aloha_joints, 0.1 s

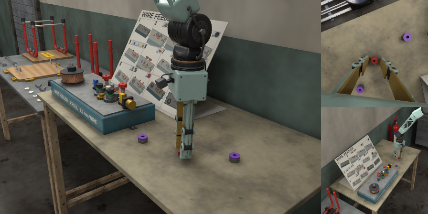R joints 4 51 96 0 34 24, 855 -60 856, 0 0 -100, 47 88 0, 48. Torso joints 157. Base. Camera 309 -644 1308, 57 73 -38, 79 -61 1
[0.073, 0.884, 1.675, 0.006, 0.585, 0.412, 0.27, 0.157, 0.000, 0.000, 0.000]

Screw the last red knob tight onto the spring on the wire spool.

[0.073, 0.891, 1.678, 0.005, 0.572, 0.413, 0.27, 0.157, 0.000, 0.000, 0.000]
